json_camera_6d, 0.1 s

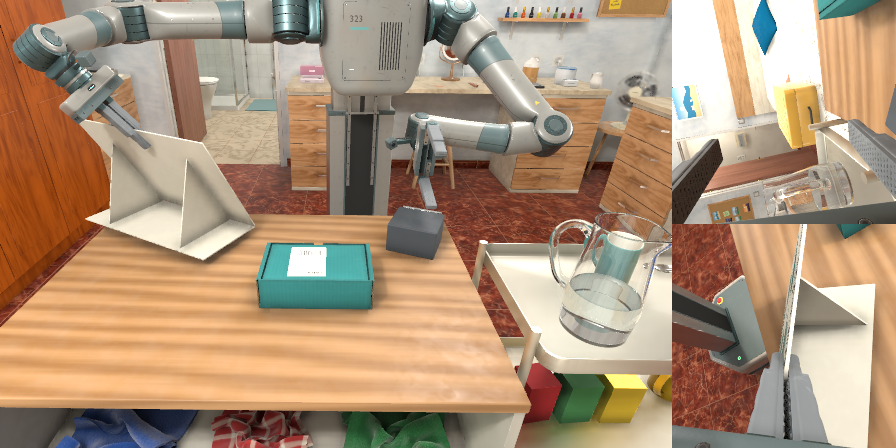R -445 -192 974, 57 62 55, -41 79 -46, 3. L 223 -101 934, -2 62 -79, 0 79 62, 128. Base. Camera 547, 1 -88 -47
{"right": {"position": [-0.445, -0.192, 0.974], "rotation": [0.715, -0.034, -0.698, -0.412, 0.787, -0.460], "gripper": 0.003}, "left": {"position": [0.223, -0.101, 0.934], "rotation": [-1.000, -0.017, 0.017, -0.003, 0.785, 0.619], "gripper": 0.128}, "base": [0.000, 0.000, 0.000]}

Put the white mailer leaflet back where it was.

{"right": {"position": [-0.385, -0.190, 0.968], "rotation": [0.802, -0.093, -0.590, -0.274, 0.820, -0.502], "gripper": 0.000}, "left": {"position": [0.223, -0.100, 0.933], "rotation": [-1.000, -0.017, 0.017, -0.003, 0.785, 0.619], "gripper": 0.128}, "base": [0.000, 0.000, 0.000]}
